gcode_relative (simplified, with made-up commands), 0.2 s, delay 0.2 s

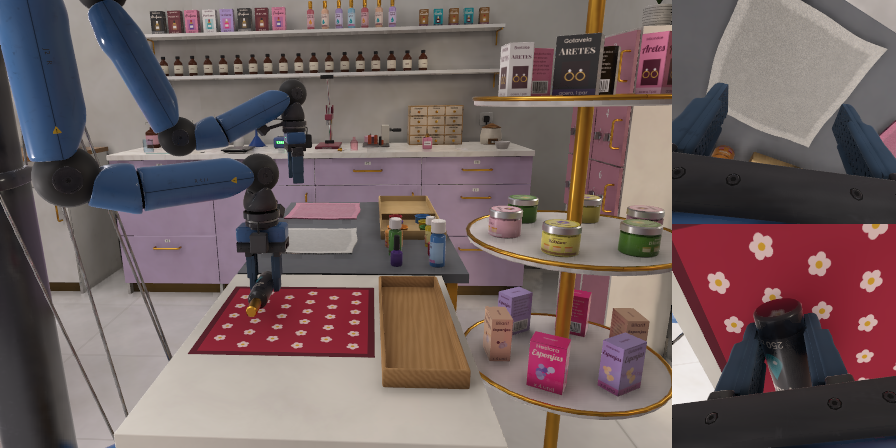R 390 -120 47, 0 0 -100, 97 -26 0, 36. L 510 301 196, 0 0 -100, 0 100 0, 94. Base. Camera 348 -1055 407, 19 95 -25, 98 -20 -2

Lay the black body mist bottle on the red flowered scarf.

T1 G91 G1 X0.0 Y0.0 Z0.0 A0.0 B0.0 C0.0 S27.0
